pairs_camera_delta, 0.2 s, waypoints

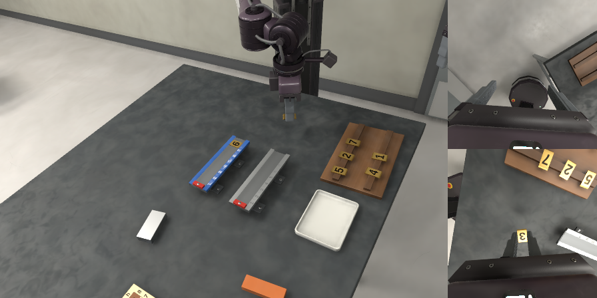R 162 -89 855, 14 72 68, -10 69 -72, 19. L 551 -216 792, 14 73 67, -95 30 -13, 110. Camera 603, -14 -72 -68

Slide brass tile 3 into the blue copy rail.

R: position x=-92 y=+22 z=-1 rotation rx=+3.5 ry=+17.0 rz=+16.2 grip=-4 | L: position x=+1 y=-1 z=+1 rotation rx=+0.1 ry=+0.4 rz=+0.4
